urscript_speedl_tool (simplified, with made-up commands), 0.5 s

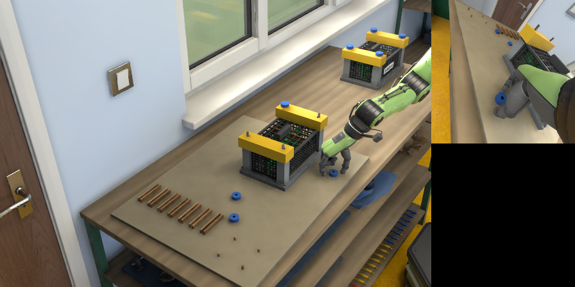R 319 1009 1329, 0 100 1, -99 0 -12, 29, tips 15 16 124, 15 77 125, 7 43 74, -10 40 66. Base. Camera 1037, -3 55 83, 100 6 0

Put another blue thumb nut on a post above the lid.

speedl(in_tool([0.000, 0.000, 0.000, 0.00, 0.00, 0.00]), a=5)
rq_move(227)
set_thumb([0.000, 0.022, 0.000])
set_index([0.000, -0.020, 0.000])
set_middle([0.000, 0.000, 0.000])
set_ring([0.000, 0.000, 0.000])
set_base([0.000, 0.000, 0.000])
